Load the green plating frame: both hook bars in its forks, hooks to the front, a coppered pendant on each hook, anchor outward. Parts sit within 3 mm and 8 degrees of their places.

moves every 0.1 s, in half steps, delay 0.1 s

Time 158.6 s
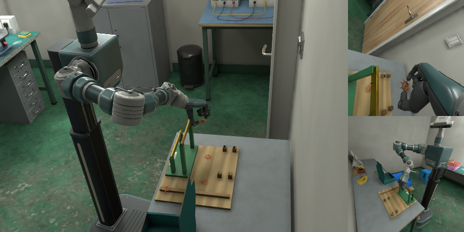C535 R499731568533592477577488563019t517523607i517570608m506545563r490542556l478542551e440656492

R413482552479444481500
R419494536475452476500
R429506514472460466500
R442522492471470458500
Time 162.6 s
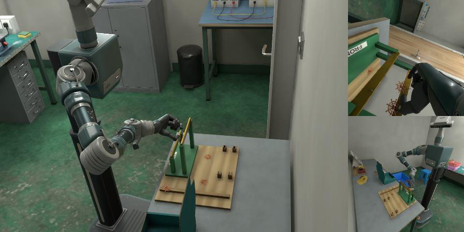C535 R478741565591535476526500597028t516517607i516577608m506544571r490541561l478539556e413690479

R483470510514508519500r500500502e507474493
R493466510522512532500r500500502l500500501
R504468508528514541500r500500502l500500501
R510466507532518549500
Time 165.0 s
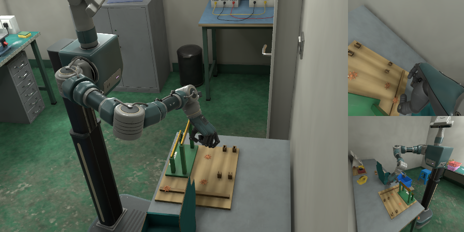C535 R498741537474596489584516448028t516517607i516577608m506544574r490540566l478539560e439667491

R496558488489562495500e527544535
R495558489488562492500
R492558490490562493500
R494558491490562493500
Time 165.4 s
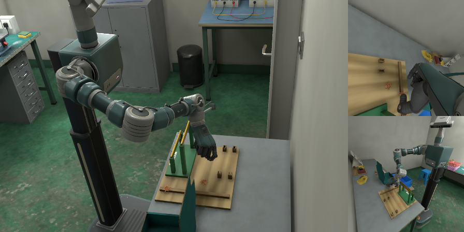C535 R498753534474596494554509416028t516517607i516577608m506544574r490540566l478539560e444676498

R494558491493562493500
R494558491493562493500e508548535
R492558490493562493500e504544532
R494558491496560492500e503546534
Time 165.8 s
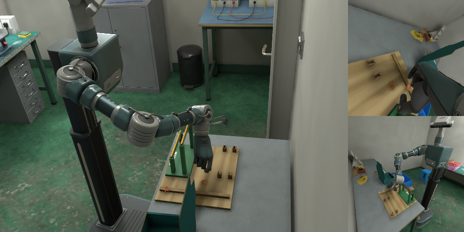C535 R497765532477597500513503401028t516517607i516577608m506544574r490540566l478539560e446687505

R494560491496554492500e500546532
R495556494496540495500
R497552498498524496500
R497538501
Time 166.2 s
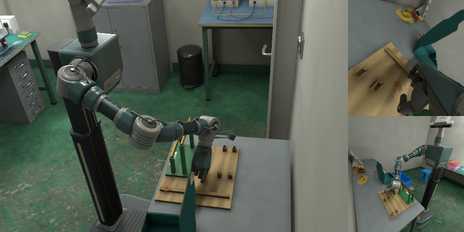C535 R496777531481598504479500402028t516517607i516577608m506544574r490540566l478539560e447696511

R499524502500504500500
R499510502
R501504503500500500500
hold
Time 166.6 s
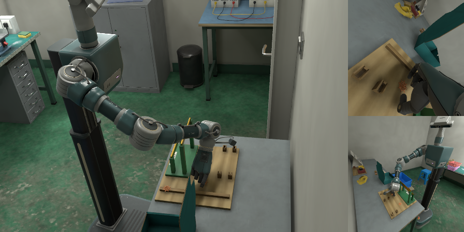C535 R496782531482598505476500403028t516517607i516577608m506544574r490540566l478539560e446699514

hold
R499508502t500504500i500497500
R499518502t501506500i501495500
R498518503i501495500
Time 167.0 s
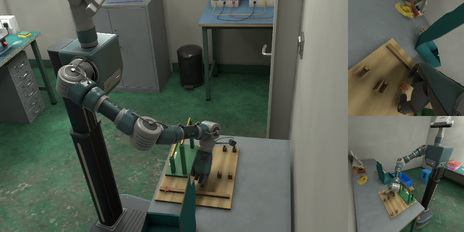C535 R496783530482598505476501403025t516519607i516575608m506544574r490540566l478539560e446700514

R499508504i501495500
hold
hold
R499504504501498498500t499498499i500498499
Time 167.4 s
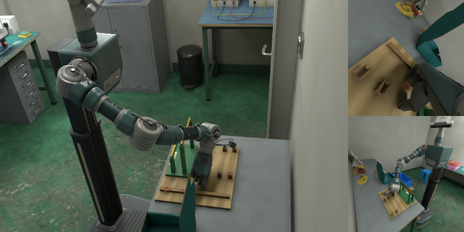C535 R496784530482598505476500403020t517523607i517572608m506544574r490540566l478539560e446701516

Rt500506498i501491497m500500498r500501498l501500498
Rt501514495i503484493m500500497r500500497l501500497
R499500504t502520493i504480491m500500497r500500497
R499496504m500500497r500500497l501500497
